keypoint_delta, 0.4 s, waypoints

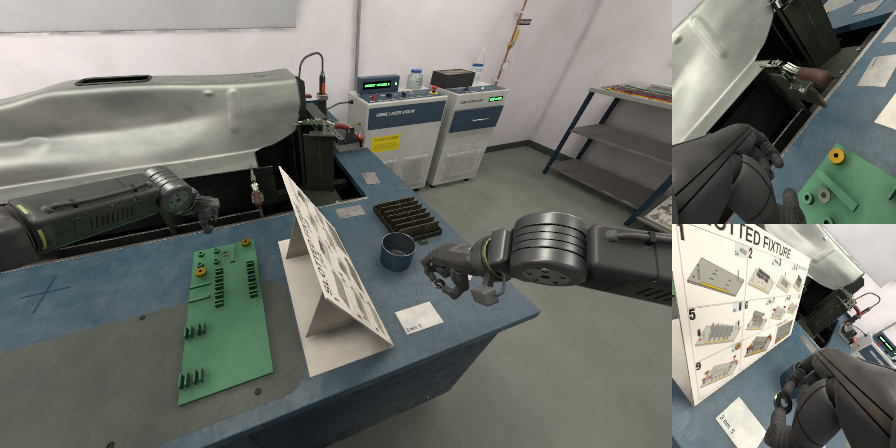R 189 391 285, 1 100 0, -50 1 87, 8, tips 14 24 91, 15 53 91, 6 37 54, -8 36 48, -18 35 44. L -328 444 517, 0 100 -1, 11 -1 -99, 15, tips 14 -20 90, 14 -58 91, 5 -36 62, -8 -34 55, -18 -33 50. Base. Head 0 40. Camera 1328, 0 65 76, 100 0 0

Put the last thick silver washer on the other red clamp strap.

R500500500496500507504500492t501504499i500495498m500499501r500500500l500500500 L491575515501500498497500506t500501501i500498501m500500501r500500500l500500501 B500500500 E501500
